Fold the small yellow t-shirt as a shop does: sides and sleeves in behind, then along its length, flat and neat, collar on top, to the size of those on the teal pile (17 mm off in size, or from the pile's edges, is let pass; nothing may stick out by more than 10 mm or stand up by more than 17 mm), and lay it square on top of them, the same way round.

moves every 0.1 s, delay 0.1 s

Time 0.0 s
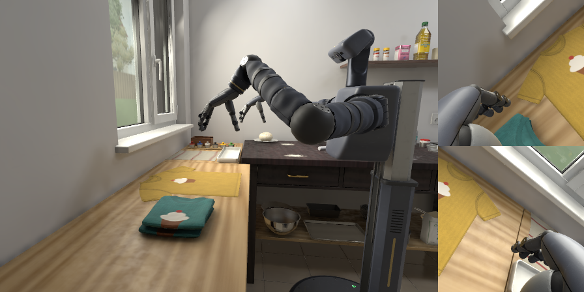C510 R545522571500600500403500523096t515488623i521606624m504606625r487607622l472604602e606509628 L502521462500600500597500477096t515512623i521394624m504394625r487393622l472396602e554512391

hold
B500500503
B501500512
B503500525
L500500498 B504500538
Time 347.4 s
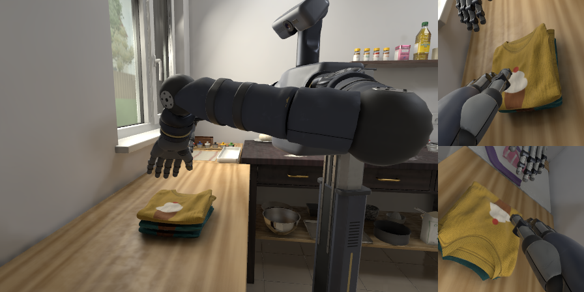C510 R473552470494600497473495404029t556604574i527643597m505654602r482645598l460623586e500496572 L478548383498599486533487407030t555396574i527356597m505346601r482356598l460378585e551507325

R514514501495497500500e509506510 L501500504502501500500
R514516502495498500500e509508508 L501500505502502500500
R514516502494498500500 L501500505
R514517502494497500500 L501500504501501501500
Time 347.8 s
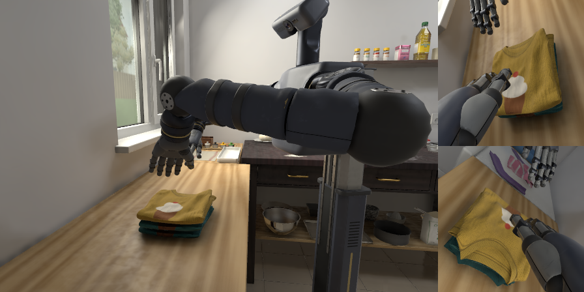C510 R479559470494599488477487403029t556604574i527643597m505654602r482645598l460623586e504500576 L478549385498599488531489406030t555396574i527356597m505346601r482356598l460378585e550508326

R514517502494497501500 L502499504502501501500
R513518502494497501500 L502500504502502500500
R513518502494497500500 L502500504
R513520502494497500500 L501500505501501500500
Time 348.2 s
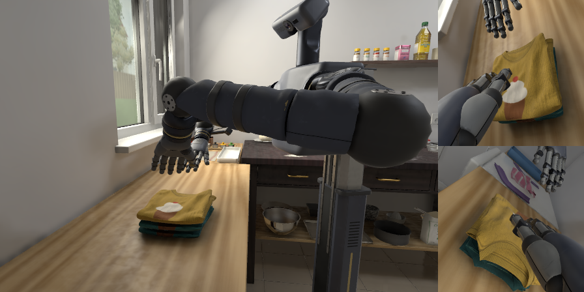C510 R485566471494598479482479404029t556604574i527643597m505654602r482645598l460623586e509504579 L479549386497599490529492405030t555396574i527356597m505346601r482356598l460378585e551508326

R513521502494497500500 L501500505502501500500
R513523502493497500500 L501500504502502500500
R512524502493497500500 L501500504
R510523502495498500500 L501500504501501500500
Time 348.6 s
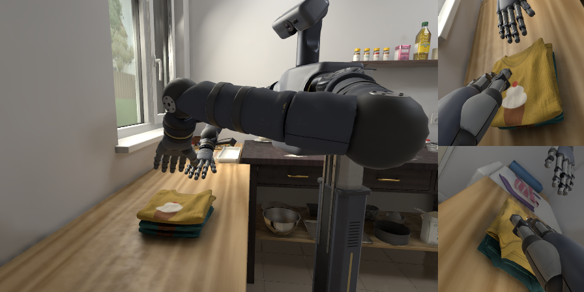C510 R490576471495595469486469406029t556604574i527643597m505654602r482645598l460623586e512508580 L479549389497600493527494404030t555396574i527356597m505346601r482356598l460378585e550508326

R506520501497499500500 L501500504501501500500
R503516500 L501500503501501500500
R501512500 L501500502501501501500
R500509500 L501500502
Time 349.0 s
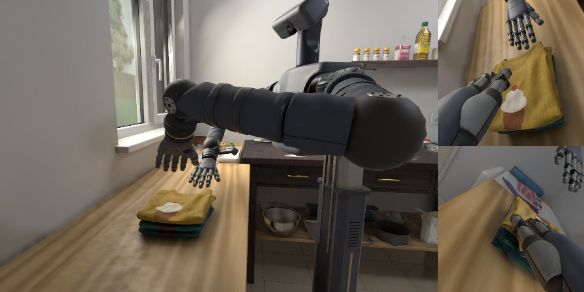C510 R492583471495594467487466407029t556604574i527643597m505654602r482645598l460623586e511511579 L480549390496600494526495404030t555396574i527356597m505346601r482356598l460378585e550509326

R500506500 L501500502501501500500
R500504500
R500502500
R500504500
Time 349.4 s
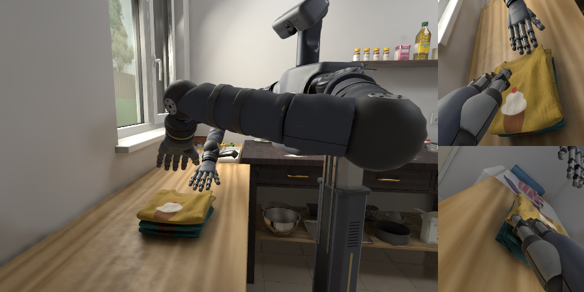C510 R492585471496594467487467407029t556604574i527643597m505654602r482645598l460623586e511512579 L480549391496600495525496403030t555396574i527356597m505346601r482356598l460378585e550509326

R500506500
R501506500
R501504500
R501502500
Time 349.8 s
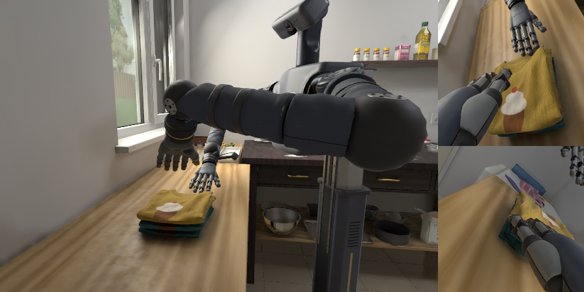C510 R492588471496594467487467407029t556604574i527643597m505654601r482645598l460623586e511513578 L480549391496600495525496403030t555396574i527356597m505346601r482356598l460378585e550509326

R502501500
R504501500
R505500500
R505500500
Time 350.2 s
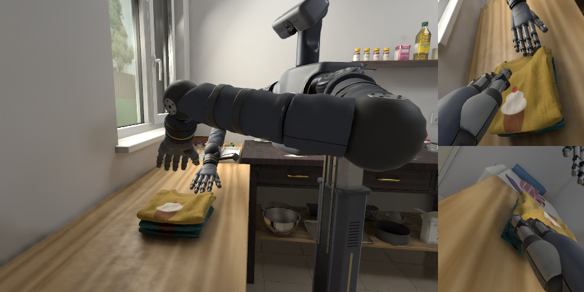C510 R493588471495594467487467407029t556604574i527643597m504654601r482645598l460623586e512515579 L480549391496600495525496403030t555396574i527356597m505346601r482356598l460378585e550509326

R505500499
R504500499m500499501
R503500500
R502500500
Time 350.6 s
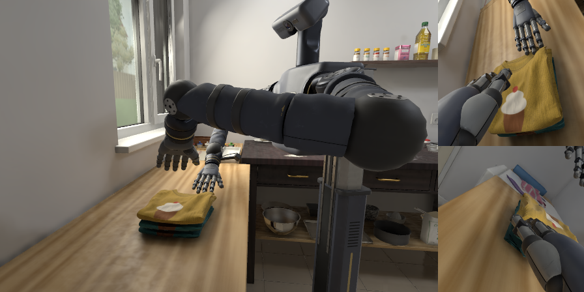C510 R495588471495594467487467407029t556604574i527643597m504653602r482645598l460623586e514516579 L480549391496600495525496403030t555396574i527356597m505346601r482356598l460378585e550509326

hold
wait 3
Rm501500501
hold
hold
